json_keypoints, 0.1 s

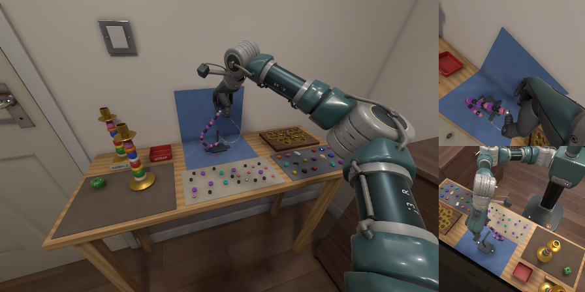R 666 -205 169, -1 -1 -100, 100 9 -1, 28, tips 16 17 107, 16 76 107, 6 44 74, -10 40 66, -22 39 60. Base. Head -18 33. Camera 139 -30 401, 79 -25 -55, -30 -95 0
{"arm": {"points": [667.0, -203.5, 289.2, 642.5, -206.9, 169.4, 689.9, -202.7, 169.0], "thumb": [16.2, 17.5, 106.6], "index": [16.3, 76.3, 107.4], "middle": [6.1, 43.9, 74.1], "ring": [-9.8, 40.1, 66.3], "little": [-21.6, 39.3, 59.7]}, "base": [0.0, 0.0, 0.000], "head": [-0.308, 0.583]}

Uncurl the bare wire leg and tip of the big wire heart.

{"arm": {"points": [666.3, -211.2, 298.1, 642.0, -214.7, 178.3, 689.4, -210.5, 177.9], "thumb": [16.3, 17.5, 106.5], "index": [16.4, 76.8, 107.9], "middle": [6.1, 43.9, 74.2], "ring": [-9.8, 40.3, 66.3], "little": [-21.3, 39.4, 59.2]}, "base": [-0.2, -0.1, 0.000]}
